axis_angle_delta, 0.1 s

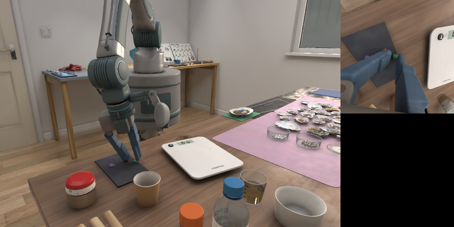R 562 -178 31, -7 23 -97, 32 93 19, 16. Base. Camera 1151 -275 346, -90 31 -31, 33 94 0

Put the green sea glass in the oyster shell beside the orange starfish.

position: -0.1 0.1 0.0; rotation: 0.21 -0.21 0.96 23.0
base: 0.0 0.0 0.0
